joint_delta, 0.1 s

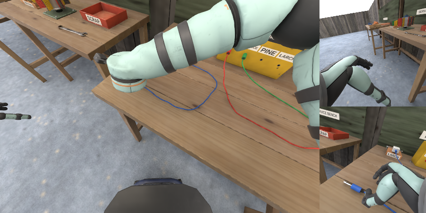R joints 132 29 -102 101 -147 89 -51, 584 82 48, 33 40 -86, 82 -57 5, 19, tips 14 17 91, 14 60 92, 5 36 62. L joints -65 86 74 144 62 -75 157, 427 431 51, 54 -21 -81, -39 -92 -3, 81, tips 13 10 103, 18 -89 104, 3 -89 105. Torso joints 100. Base. Camera 248 -1 358, 52 -3 -85, -3 -100 1

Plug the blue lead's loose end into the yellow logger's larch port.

R478467493455489486504497t501503500i501498500m500500500 B500500500
